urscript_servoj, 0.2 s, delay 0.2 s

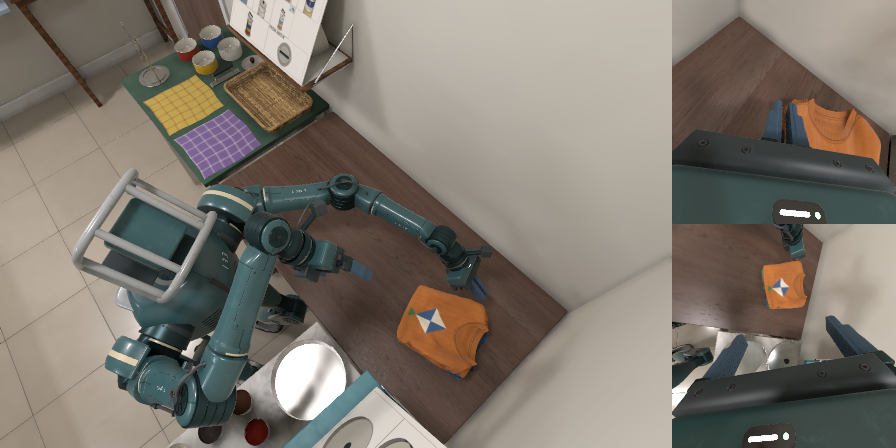R joints 130 2 -72 73 -86 101 165, 428 76 421, 55 15 -82, 83 -3 55, 110. L joints 87 32 -86 49 -88 41 8, 765 249 104, 71 -28 -64, -20 -96 20, 8. Torso joints 252. Base. Camera 542 -180 1143, -20 44 -88, 94 33 -5
servoj([2.2698, 0.0313, -1.2547, 1.2807, -1.5092, 1.7629, 2.8866]) # right
rq_move(0) # right
servoj([1.5209, 0.5533, -1.4932, 0.8480, -1.5390, 0.7116, 0.1337]) # left
rq_move(238) # left
set_torso([0.252])
set_base([0.000, 0.000, 0.0000])

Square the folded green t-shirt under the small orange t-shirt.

servoj([1.4762, 0.5634, -1.4484, 0.8011, -1.4774, 0.6941, 0.0437]) # left
rq_move(235) # left
set_base([0.000, 0.000, 0.0001])
